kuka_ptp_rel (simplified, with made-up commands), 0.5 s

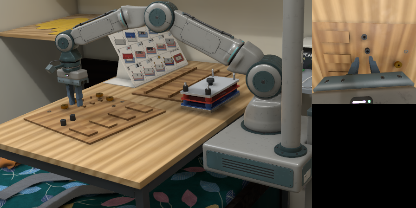R joints -13 56 9 53 -7 72 -68, 706 201 915, -1 1 -100, 100 -3 -1, 29. Torso joints 481. Base. Camera -539 1342 1461, 58 -75 -33, -80 -59 -7

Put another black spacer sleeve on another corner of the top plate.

PTP_REL {A1 -1.15, A2 3.78, A3 -0.21, A4 -7.14, A5 -0.43, A6 3.30, A7 -0.01}
